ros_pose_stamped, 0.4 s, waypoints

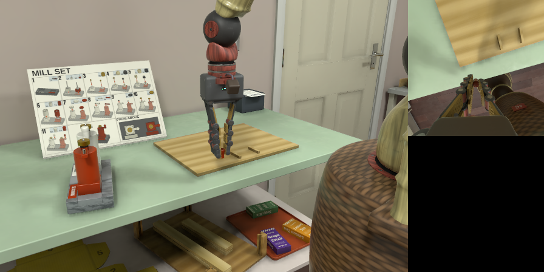R 435 123 947, 1 0 -100, -34 -94 0, 14. Camera -176 615 1253, 77 -55 -33, -59 -81 -2
pose: {position: {x: 0.4351, y: 0.1227, z: 0.9472}, orientation: {x: -0.985, y: 0.172, z: -0.003, w: 0.001}}
gripper: {position: 0.0140}

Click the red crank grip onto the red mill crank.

pose: {position: {x: 0.4488, y: 0.1888, z: 1.0062}, orientation: {x: -0.986, y: 0.166, z: 0.001, w: -0.003}}
gripper: {position: 0.0097}
